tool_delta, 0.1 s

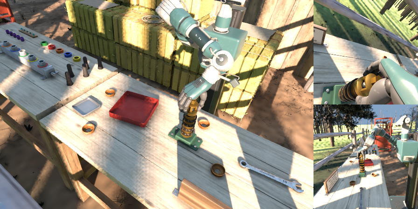R 173 546 613, 0 100 -1, -92 0 -39, 49, tips 15 15 125, 21 79 126, 4 79 126, -12 79 122, -28 81 109. Base. Camera 731, 3 65 76, 100 -5 0

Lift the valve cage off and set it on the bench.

R500500501500500565490t500505500i500495500m500494500r500495500l500493500 B500500500
